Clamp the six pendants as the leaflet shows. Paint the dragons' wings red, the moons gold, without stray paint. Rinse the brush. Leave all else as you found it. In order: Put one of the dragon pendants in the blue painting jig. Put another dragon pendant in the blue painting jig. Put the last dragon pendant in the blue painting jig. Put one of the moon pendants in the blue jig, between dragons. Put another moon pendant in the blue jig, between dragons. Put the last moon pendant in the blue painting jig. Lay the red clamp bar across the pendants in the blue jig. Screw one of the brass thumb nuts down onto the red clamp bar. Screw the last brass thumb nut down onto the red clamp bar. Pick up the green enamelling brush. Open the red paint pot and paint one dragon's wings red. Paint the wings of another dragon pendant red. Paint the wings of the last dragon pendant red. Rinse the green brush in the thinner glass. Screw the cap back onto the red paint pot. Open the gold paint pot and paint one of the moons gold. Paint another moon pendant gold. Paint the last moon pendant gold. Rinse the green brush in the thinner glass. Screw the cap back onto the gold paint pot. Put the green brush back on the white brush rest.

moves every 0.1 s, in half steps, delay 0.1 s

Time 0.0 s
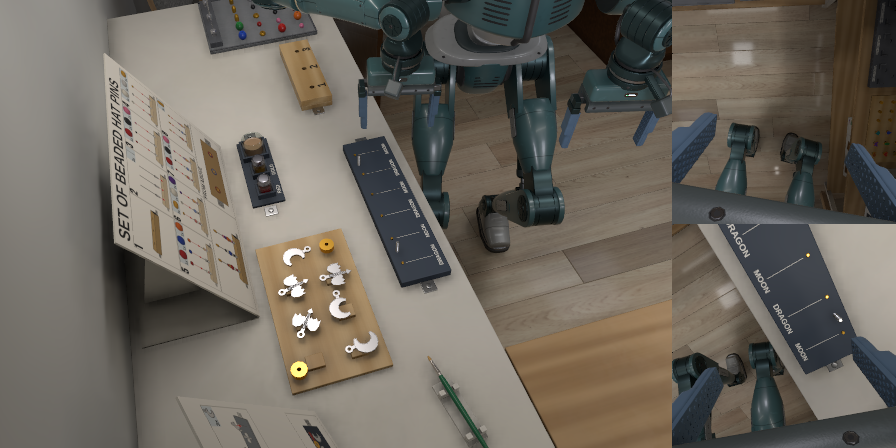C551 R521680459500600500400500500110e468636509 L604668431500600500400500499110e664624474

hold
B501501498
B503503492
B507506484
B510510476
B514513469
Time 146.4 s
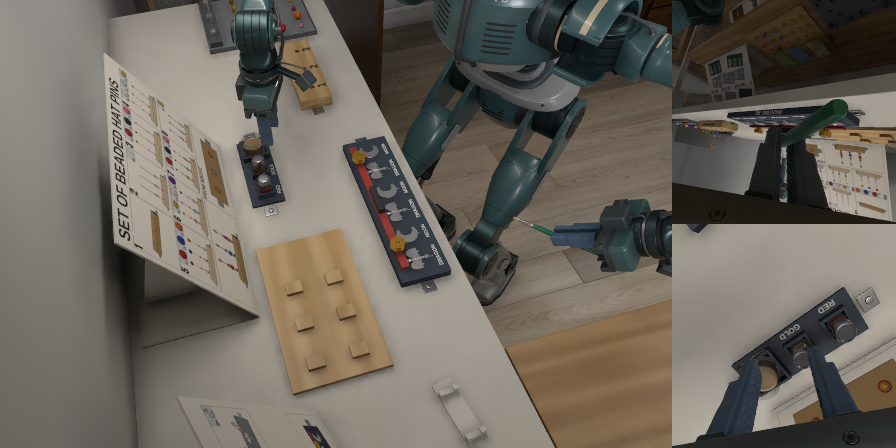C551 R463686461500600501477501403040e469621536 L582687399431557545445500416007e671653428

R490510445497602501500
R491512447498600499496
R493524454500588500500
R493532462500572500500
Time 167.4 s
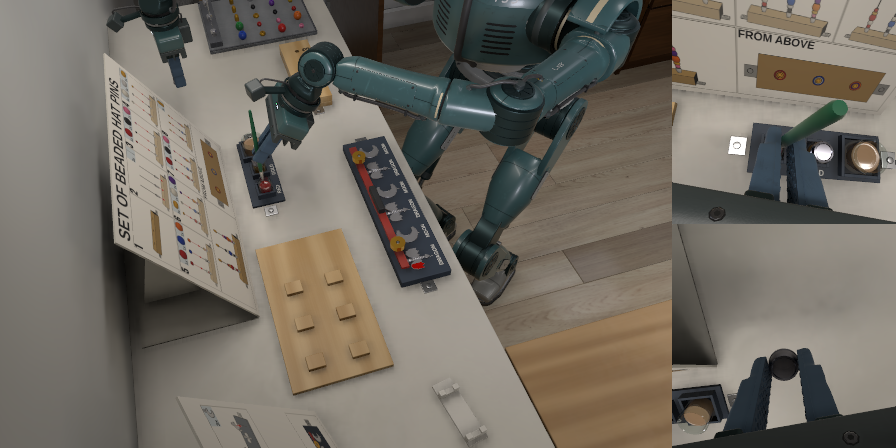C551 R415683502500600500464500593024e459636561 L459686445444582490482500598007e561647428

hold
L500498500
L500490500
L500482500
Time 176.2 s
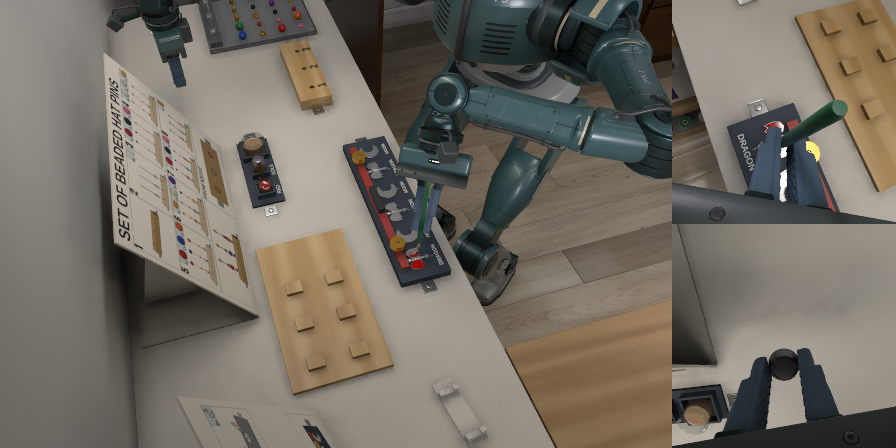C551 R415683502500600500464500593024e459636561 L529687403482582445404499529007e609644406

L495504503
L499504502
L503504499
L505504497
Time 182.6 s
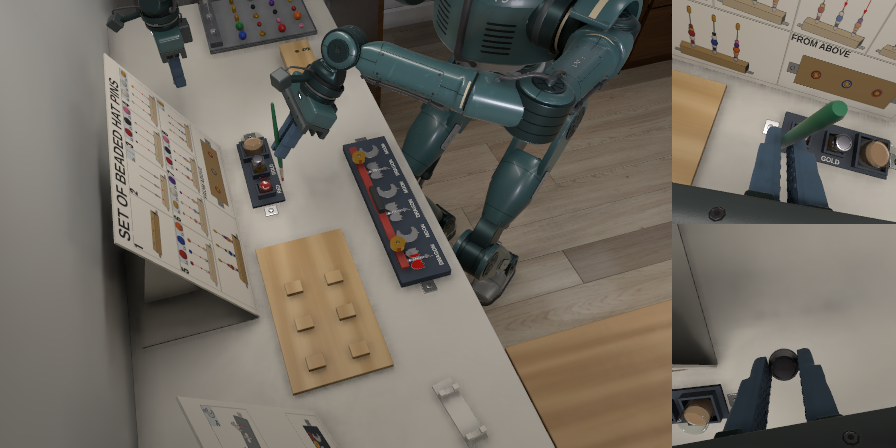C551 R415683502500600500464500593024e459635561 L472676436446582479463500593007e571640421

L595500437501454498500
L596500440501454498500
L597502438500454500500
L597502438500454500500
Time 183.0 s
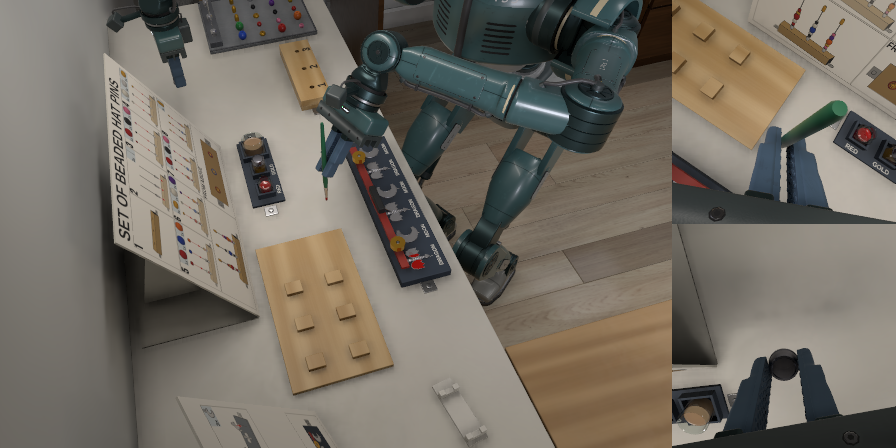C551 R415683502500600500464500593024e459635561 L492676424456582463435500576007e584638413

L598502441501454498500
L598500441501454498500
L596502442501456498500
L583516448500460500500
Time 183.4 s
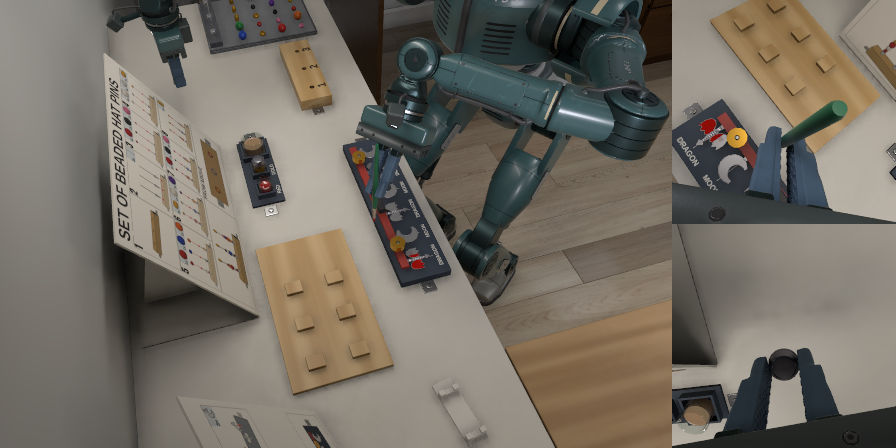C551 R415683502500600500464500593024e459635561 L513676411471582451414500551007e598638409

L565534460500468500500
L536546478501482498500
L513548493
L499538502
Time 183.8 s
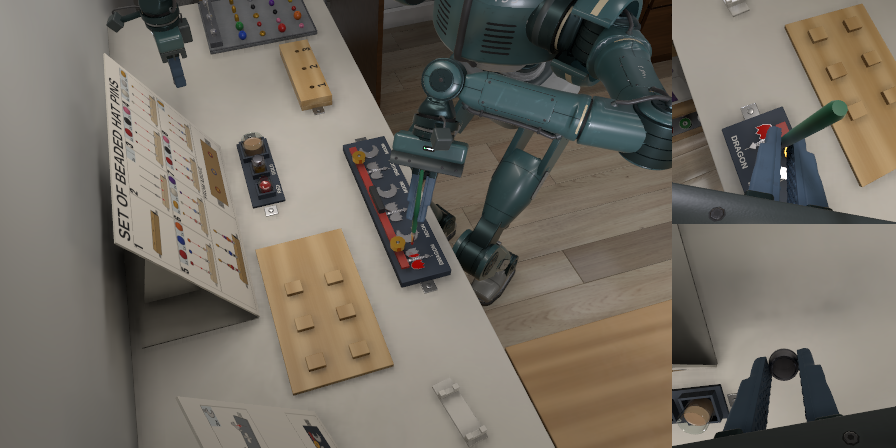C551 R415683502500600500464500593024e459635561 L527682403483582446405500530007e606641407

L497520501
L498508499
L500504500
hold
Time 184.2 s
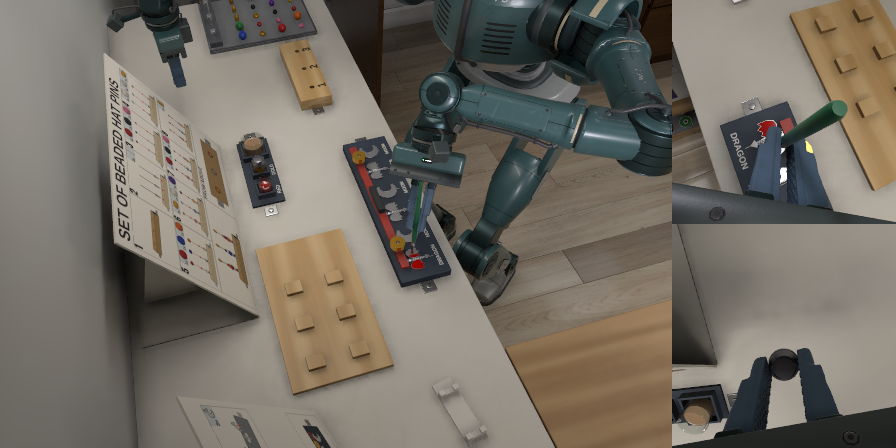C551 R415683502500600500464500593024e459635561 L527687403483582446405500530007e606643406

hold
L492504506
L486502510
L485504508
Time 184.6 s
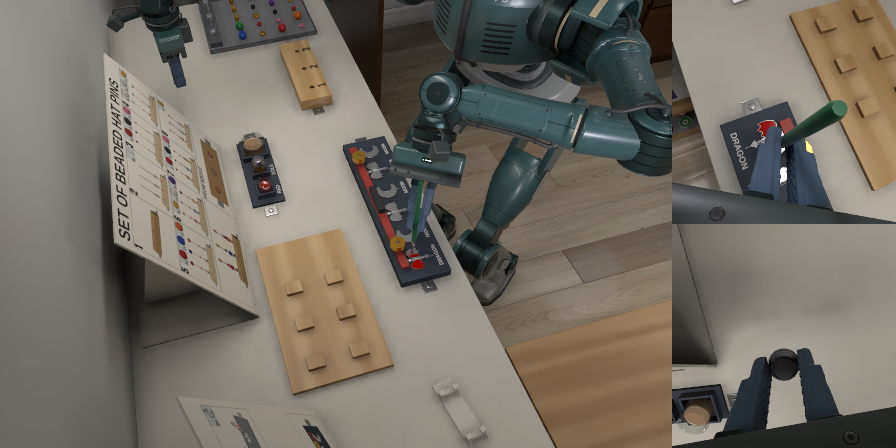C551 R415683502500600500464500593024e459635561 L527687403483582445404500530007e605643407

L489504501
L494504492
L496504486
L500504487
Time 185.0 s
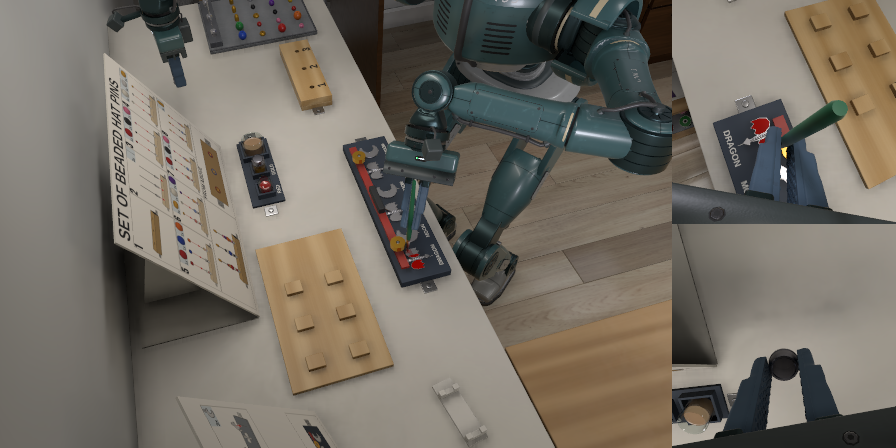C551 R415683502500600500464500593024e459635561 L525687404484582445405501530007e603643407

L503504490
L511504499
L517504505
L522504509
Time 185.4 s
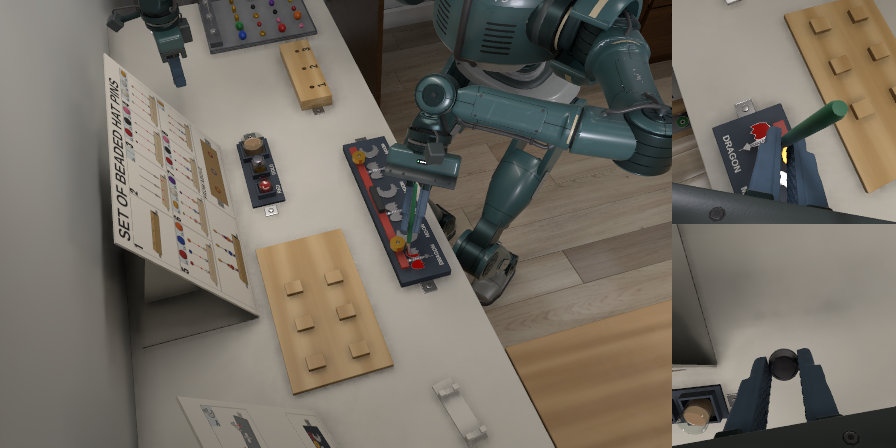C551 R415683502500600500464500593024e459635561 L525687403482582446405499530007e605643407

L523504507
L517504505
L510502503
L501502498
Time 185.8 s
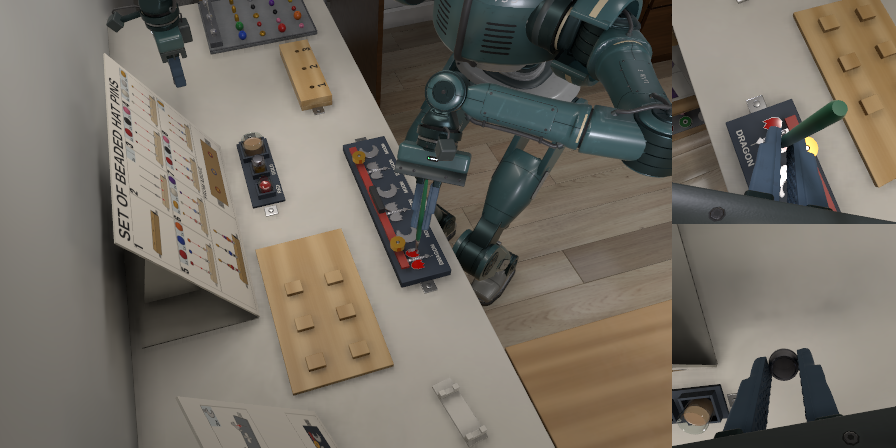C551 R415683502500600500464500593024e459635561 L529687404482582445405499530007e608643406

L495502494
L489502496
L487502502
L495502509
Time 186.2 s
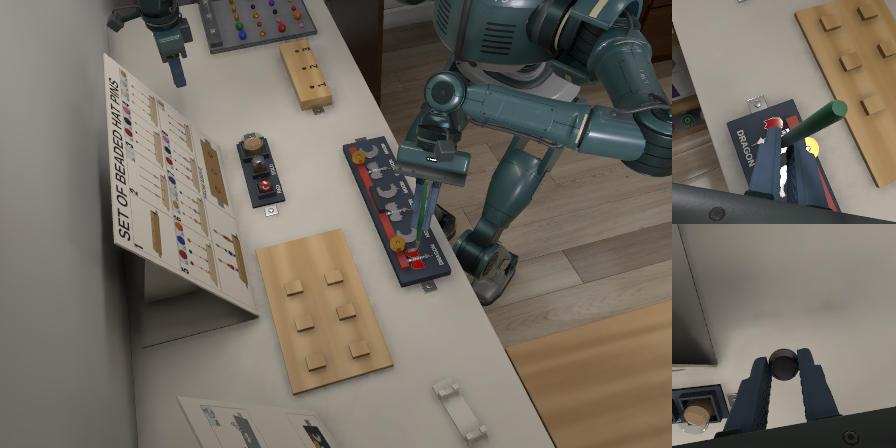C551 R415683502500600500464500593024e459635561 L528687404483582446404500530007e607643406

L504502514
L507502511
hold
L499502496500500500500
